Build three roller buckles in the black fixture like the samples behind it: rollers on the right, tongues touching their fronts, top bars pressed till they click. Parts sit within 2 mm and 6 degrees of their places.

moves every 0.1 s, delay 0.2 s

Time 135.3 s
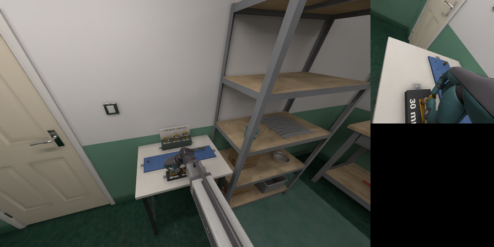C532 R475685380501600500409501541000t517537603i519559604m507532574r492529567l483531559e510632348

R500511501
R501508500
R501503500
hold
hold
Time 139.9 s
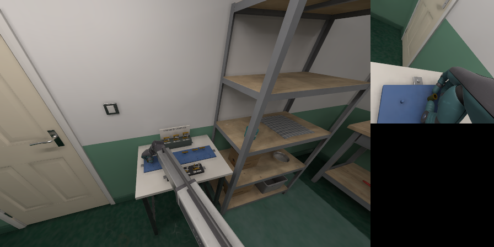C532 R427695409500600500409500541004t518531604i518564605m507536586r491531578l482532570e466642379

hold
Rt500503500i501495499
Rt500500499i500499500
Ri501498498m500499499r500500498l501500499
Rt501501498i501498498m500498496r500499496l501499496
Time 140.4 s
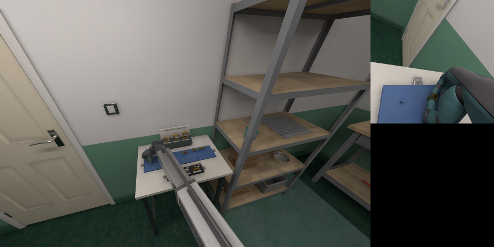C532 R427695409500600500409500541000t517536605i519559604m507536586r491531578l482532570e466642379

Rt501503498i501496498r500499496
Ri500497499m500498496r500499496l501499496
Rt500502499m500498496r500499496l501499496
Rm500499496r500499496
Rm500499496r500499496l501500497
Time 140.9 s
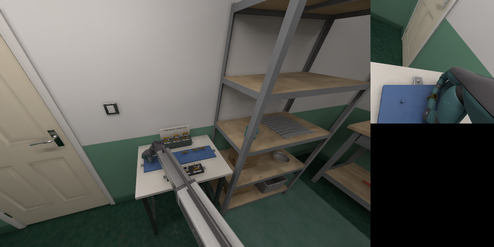C532 R427695409500600500409500541000t518536603i519558604m507534581r492530573l483531564e466642379

Ri501496498m500500497r500500496
R504495500
R510487499
R524484496
R540486492
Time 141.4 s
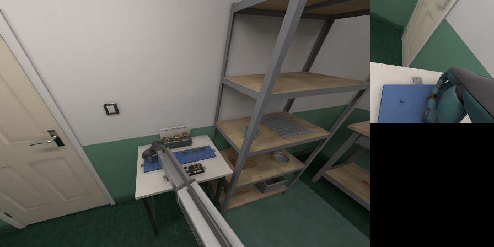C532 R428694408500600500409500541000t518536604i519558604m507533577r492529569l483531561e467641379

R552489490
R556491490
R556492489
R556491489
R557491489
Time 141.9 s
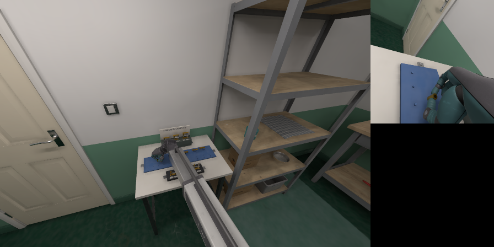C532 R451687404499600500409499541000t518536604i519558604m507533577r492530569l483531561e485635374

R556491490499500499500
R556491490
R555491490
R556491490
R556492490
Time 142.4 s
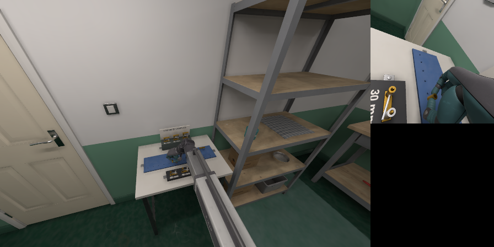C532 R483682397499600500409499542000t518536604i519558604m507533577r492530569l483531561e516630365

R556492490
R556491490
R549493491
R537497493
R522500497
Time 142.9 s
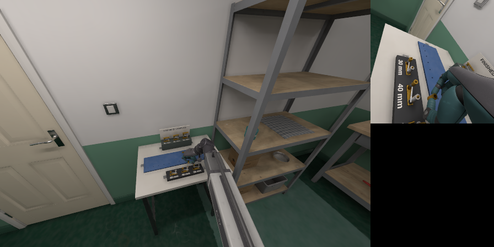C532 R510678392499600500409499542000t518536604i519558604m507533577r492530569l483531561e539627359

R510501500
hold
hold
hold
R500501500
R500502501
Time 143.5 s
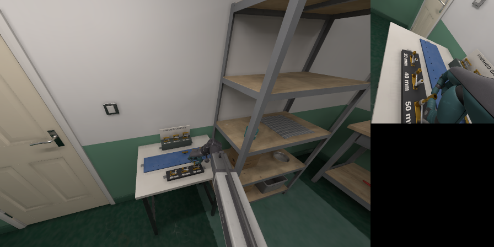C532 R516678391500600500409500541000t518536604i519558604m507533577r492530569l483531561e543627358

R500504501
R500505501
R501508500
R501511500
R501513501
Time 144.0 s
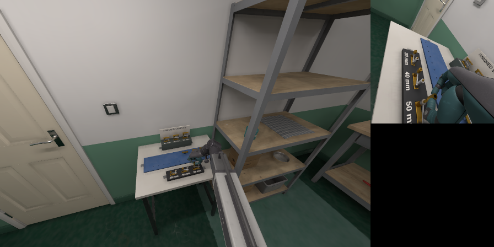C532 R516680391500600500409500541000t518536604i519558604m507533577r492530569l483531561e543629358

R500512501
R501507500
R501502500
hold
hold
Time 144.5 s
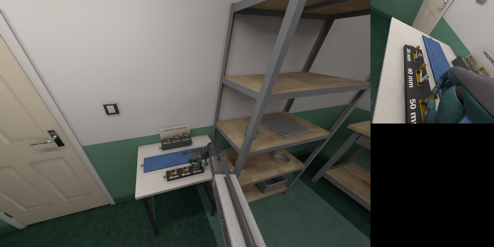C532 R516685391500600500409500541000t518536603i519558604m507533577r492530569l483531561e543633358

Rt500501500i500498499m500500499
Rt500501500i500501500m500500499r500500499
Rt500499500m500500501r500500499
Rm500500501r499500500
Rt500498500i500501500r499500500
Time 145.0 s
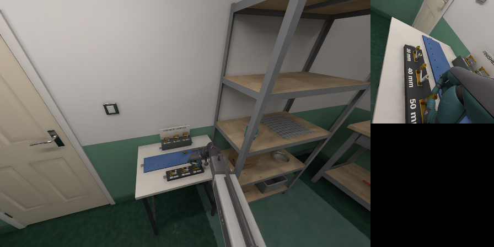C532 R516685391500600500409500541000t518536604i519560604m507533576r492530569l483531561e543633358

Rt500498500r500500499
Rt500495501i499504501r500500499
Rt500497500m500501502r500500502l500500502
Rm500502506r500501503l500501506
Rm500502507r500501503
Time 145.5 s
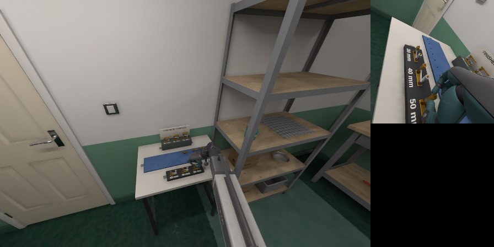C532 R516685391500600500409500541002t518531604i519563605m507533577r492529570l483531561e543633358

R501495501r500501503l500501506
R501485501m499501503r500501503
R501478500m499501503r500501503l500501504
R501477500
R500483500r500500501
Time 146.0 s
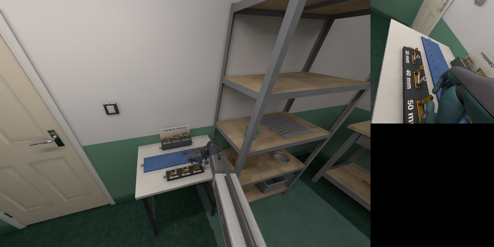C532 R516680391500600500409500541004t518531604i518564605m506536585r492531577l482532569e543628358

R500492500
R501498501l500500501
hold
hold
Rt500500501i500501502
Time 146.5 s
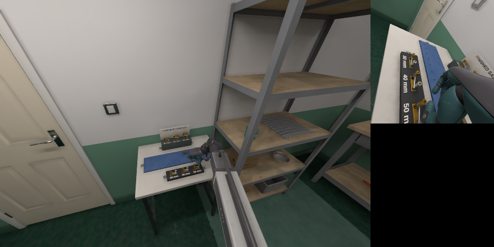C532 R516675391500600500409500541004t518531604i518564605m506536586r492532578l482532570e543625358

Rt500494506i498510509
Rt501481515i497524515
Rt498467516i498531511
Rt497467510i499525503
Rt499479503i500516498
Rt500490500
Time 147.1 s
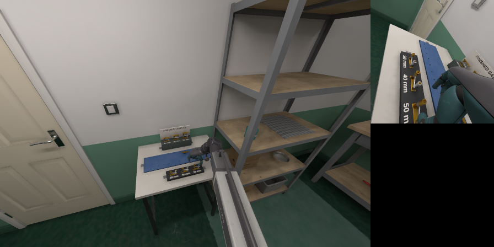C532 R516675391500600500409500541051t517500622i515596620m506536587r492532578l482532570e543625358

Rt499496500
hold
R500495502t499500500
R499487504501499500500
R495489513502494499500t500504500i500497501
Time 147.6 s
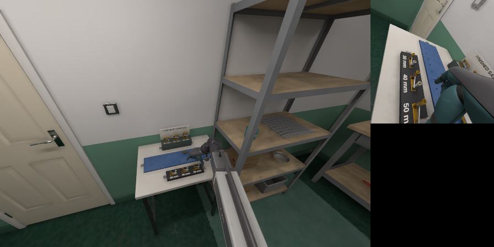C532 R516674391500600500409500541065t515490622i515604618m506536587r492532578l482532570e543624358

R490501527504488498500t500507500i500493502
R485511538506484498500t500509500i500491503
R483516542507483499500t500510500i500492502
R483517542508483499500t500511500i500493502
R484517542509482499500t500511500i500492502
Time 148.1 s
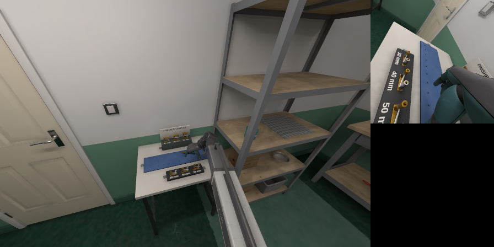C532 R510675406502600508402500521050t515500622i515595621m506536587r492532578l482532570e538625374

R484516541508482500500t500508500i500491502
R484516541508483501500t500502500i500497501
R487514536507485501500t501517498i501482501m501499497r500499497l501500498
R490512528506488501500t499497500i499498500m501500500r499500500l500500501
R494507518504492501500t499497500
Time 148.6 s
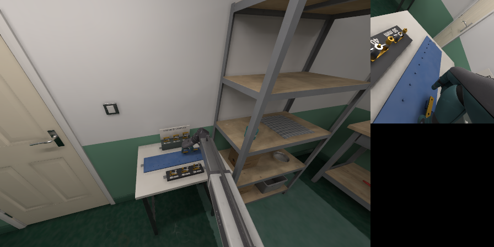C532 R501684427497598522400499490030t516514622i516582623m506536586r492531578l482532570e532633398

R498503508t500500499i500497500m500500501r500499500l500500501
Rt502521496i502477498m500499496r501499496l501500497
Rt500502500i501500500m499500500r500500499l501501500
Rt499492501i499512500r500501501
Rm500501503
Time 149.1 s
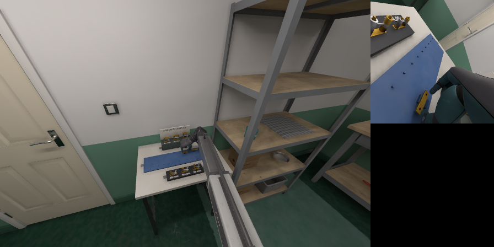C532 R499686432495597525401499483012t516524620i516568623m506535584r492531576l482532569e531635403

hold
R501500500t500498500
R501505500
R501511500
R501513500
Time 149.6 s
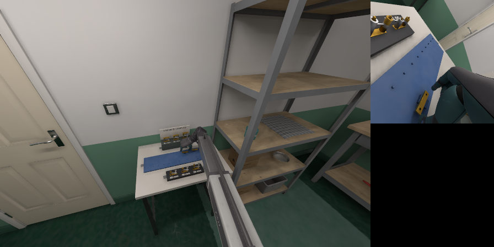C532 R499687432495597525401499483033t515512622i515584623m507536587r491532578l482533570e531635403

R501511500
R501507500
hold
hold
Rt500501500
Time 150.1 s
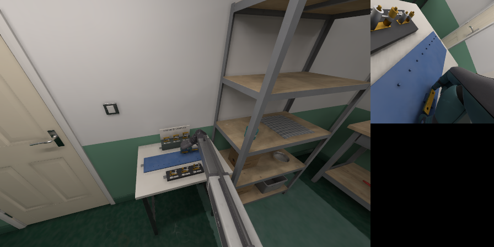C532 R499692432495597525401499483033t515512622i515584623m507536587r491532578l482533570e531640403

Rt500505500i500496500
hold
Ri500496500
Ri500501500
Rt501501500i500496500m500500499r500499499
Rt501506499i500491500m500498496r500499496l501499497
Ri501490500
Rt501509499i501491500m500498496r500499496l502499496
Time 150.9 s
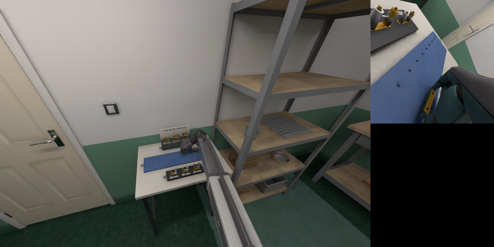C532 R499692432495597525401499483027t515515622i515579623m507536586r492531577l482532569e531640403

Rm500498496r500499496l502500496
Rm500498496r500499496l502500496
Rm500499496r500499496l501499496
Rm500499496r500499496l500499496
R501498500m500499496r500499496l500499496
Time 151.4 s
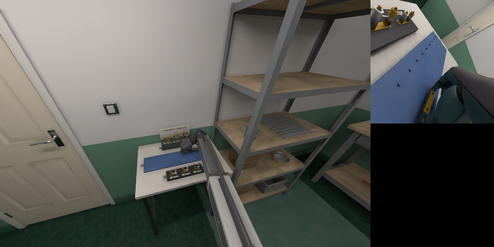C532 R499692432495597525401499483025t515515622i515578623m507533580r492530572l484531563e531640403

R503491496m500499496r500499496
R506483490500499500500m500499496r500499496l501501498
R512481477500498500500m500500497r500500496
R519483465500497500500
R523484458500497500500m500501498r500500497
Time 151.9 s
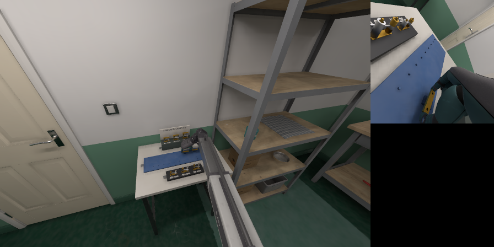C532 R501686427495597525402499482024t515515622i515578623m507531573r492528566l484531557e533635398

R524484455499497500500
R524484455499497500500
R523484456499497500500
R522484457499496500500
R521486461499497500500
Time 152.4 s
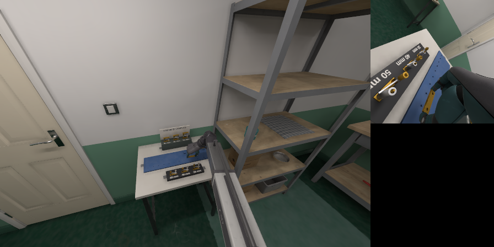C532 R513677404493597525403499477025t515515622i515578623m507532571r492528565l484531557e543627376

R516496471499498500500
R510506484
R504507494499499500500
hold
hold
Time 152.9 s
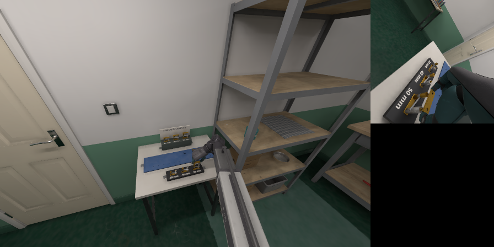C532 R520676391492597525404499473025t515515622i515578623m507532571r492528565l484531557e549626365

R501502501501499500500
R501503501
R501503501
R500502501
R500503500
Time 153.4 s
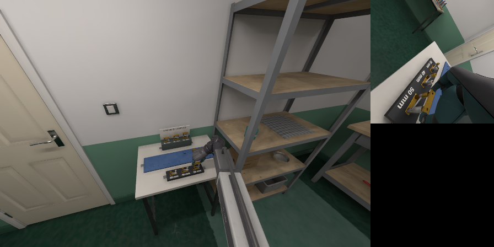C532 R520677391492596525404499472025t515515622i515578623m507532571r492528565l484531557e549627365

R501503500
hold
hold
hold
Rt500504500i500496500m500500499r500500499l500499500
Rt500499500i500499500m500500501r500500501l500500501
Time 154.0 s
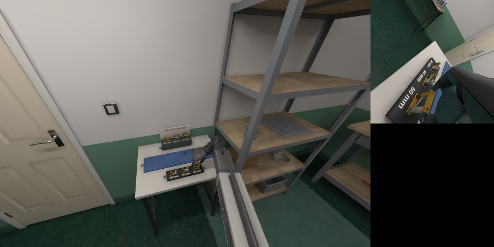C532 R520678391492596525404499472025t515515622i515579623m507532571r492528565l483531557e549628365

Ri500501500m500500501r499500500l500501500
Rm500500501r500500499l500501500
Rt500499500i500501500m500500499r500500499
Ri500501500
Rt500498500i500502500
Rt500497500m500500503r500500502l500499503
Rt500497500i500502500m500502508r500500505l500500504
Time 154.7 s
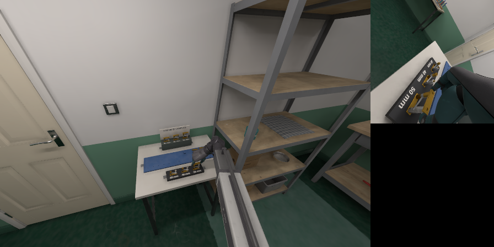C532 R520678391492596525404499472028t515514622i515581623m507532571r492528565l483532556e549628365

Ri500502500m500502509r499502509l500500507
R501495502501500500500i500502500m500503509l500501509
R502487504m499502508r499502506l499501509
R505487514t501501500i499500500m499502507r500501503l499501507
R510497529501501500500i500499500m500501503r500501502
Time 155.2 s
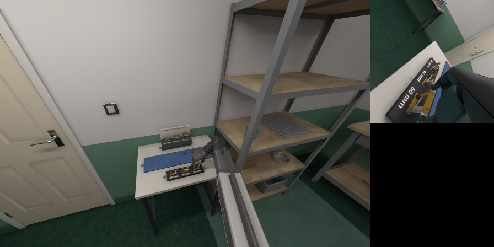C532 R520677391492596526404499472033t514511622i515584623m507534580r492530574l483531564e549627365

R513506541501501501500t500501500m500501502
R515510545501501501500
R515511546502501501500
R515511546502502500500
R515511546502502500500
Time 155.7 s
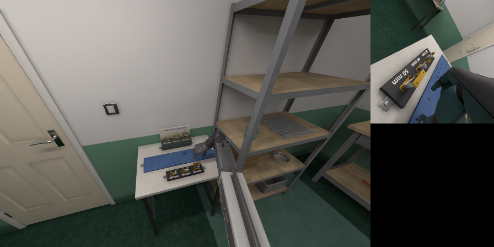C532 R525677409491596527404499473033t515511622i515583623m506536587r491532578l482532570e555628384

R516511545503501500500
R516511545503501500500
R514511544502502500500
R512510539502502501500
R511508532
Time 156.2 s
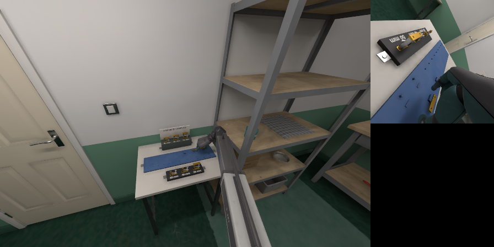C532 R533683433492595531403499476033t515511622i515583623m506537587r491532578l482532570e561633406

R508505521
R504502509
hold
R500499500
R500499500501500500500
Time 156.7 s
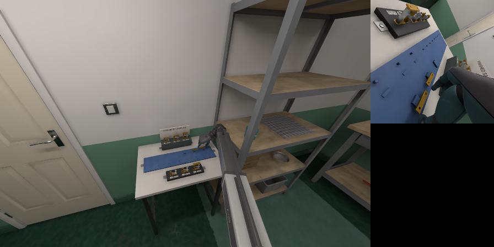C532 R537686445491594532403499477033t515511622i515583623m506537587r491532578l482532570e564636414

hold
hold
R500506500
R500512499
R500514499
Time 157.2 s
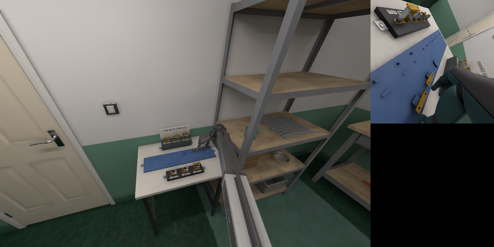C532 R537686445491594533403499477033t515511622i515583623m506537587r491532578l482532570e564636414

R501512499
R501507500
hold
Rt500501500i499497500
Rt500504500i499494500
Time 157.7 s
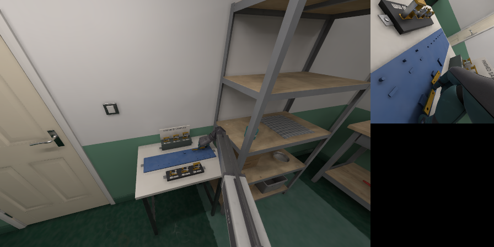C532 R536692445491594533403499477033t515512622i515583623m506537587r491532578l482532570e564641414

Ri500494500
Rt500504500
Rt501500500i500499500
Rt501505499i500495500m500499498r500499498l501500499
Rt501508499i501491500m500498496r500499496l502499496
